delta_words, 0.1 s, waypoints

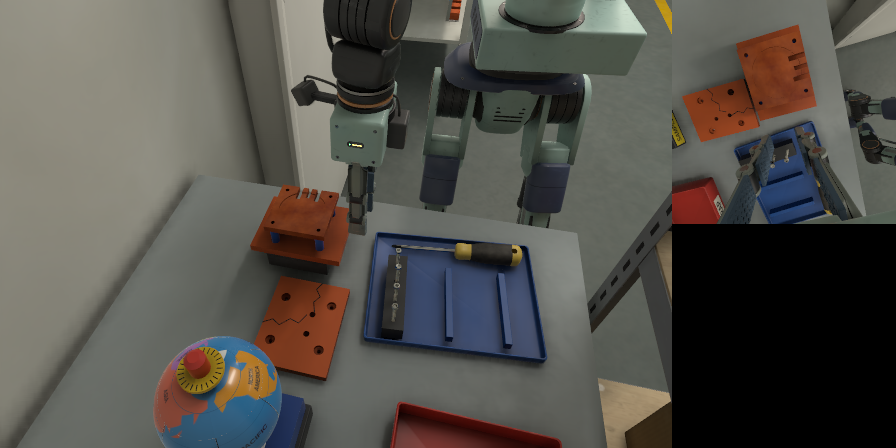R 22 460 433, -1 100 -1, 25 1 97, 36. Base. Camera 589, -2 75 66, 100 3 0

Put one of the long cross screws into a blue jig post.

R right 23 down 5 near 10 tipaway 0 close 15 B500500500
